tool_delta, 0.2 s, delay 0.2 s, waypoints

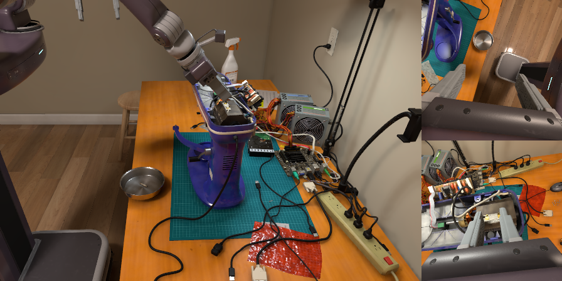R 50 361 798, 64 75 15, 22 0 -98, 31. L -326 225 1012, 13 92 -38, -97 3 -25, 94. Camera 1499, 2 55 84, 100 -4 0

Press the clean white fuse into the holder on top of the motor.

R499501521500500500469 L500500500
